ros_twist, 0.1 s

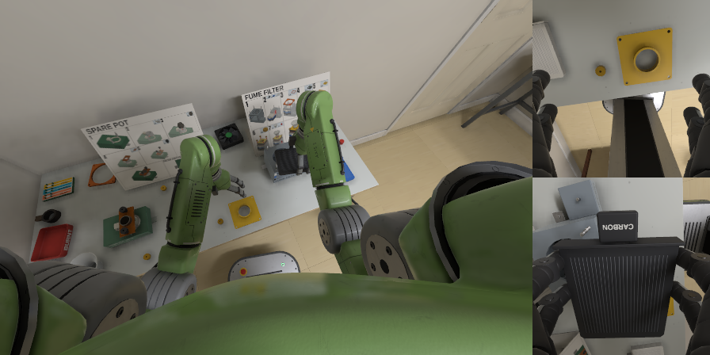R 459 -199 222, 0 0 -100, -100 1 0, 96, tips 18 -57 148, 18 54 147, -18 54 147, -18 -57 147. L 376 99 207, 0 0 -100, 0 -100 0, 126, tips 18 74 147, 18 -74 147, -18 -74 147, -18 74 147. Base. Camera 94 -11 850, 44 -7 -89, -17 -99 0

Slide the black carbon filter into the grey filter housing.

right_twist: {linear: {x: 0.000, y: 0.000, z: 0.000}, angular: {x: 0.00, y: 0.00, z: 0.00}}
right_gripper: {position: 0.081}
right_thumb: {thumb_x: 0.000, thumb_y: 0.000, thumb_z: 0.000}
right_index: {index_x: 0.000, index_y: 0.000, index_z: 0.000}
right_middle: {middle_x: 0.000, middle_y: 0.000, middle_z: 0.000}
right_ring: {ring_x: 0.000, ring_y: 0.000, ring_z: 0.000}
left_twist: {linear: {x: 0.000, y: 0.000, z: 0.000}, angular: {x: 0.00, y: 0.00, z: 0.00}}
left_gripper: {position: 0.126}
left_thumb: {thumb_x: 0.000, thumb_y: 0.000, thumb_z: 0.000}
left_index: {index_x: 0.000, index_y: 0.000, index_z: 0.000}
left_middle: {middle_x: 0.000, middle_y: 0.000, middle_z: 0.000}
left_ring: {ring_x: 0.000, ring_y: 0.000, ring_z: 0.000}
cmd_vel: {linear: {x: -0.006, y: 0.006}, angular: {z: -0.24}}
